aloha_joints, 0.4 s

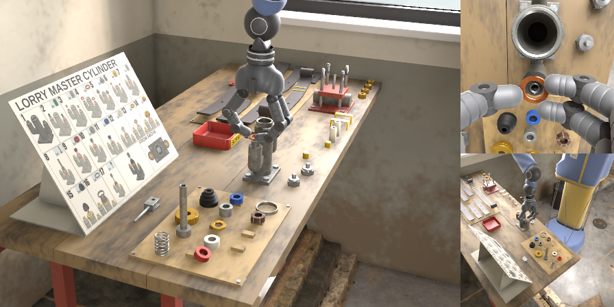R joints 114 26 -123 107 -64 14 9, 742 -109 120, 0 -1 -100, -93 36 -1, 17, tips 0 -26 159, 15 16 160, -15 11 161. Torso joints 684. Base. Camera 775 1106 629, 2 -91 -41, -100 -3 2
[1.988, 0.449, -2.142, 1.864, -1.118, 0.241, 0.160, 0.11, 0.000, -0.026, 0.159, 0.015, 0.016, 0.160, -0.015, 0.011, 0.161, 0.684, 0.000, 0.000, 0.000]

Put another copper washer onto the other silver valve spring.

[1.982, 0.450, -2.144, 1.865, -1.115, 0.234, 0.160, 0.01, 0.000, -0.023, 0.158, 0.015, 0.014, 0.159, -0.015, 0.009, 0.160, 0.684, 0.000, 0.000, 0.000]
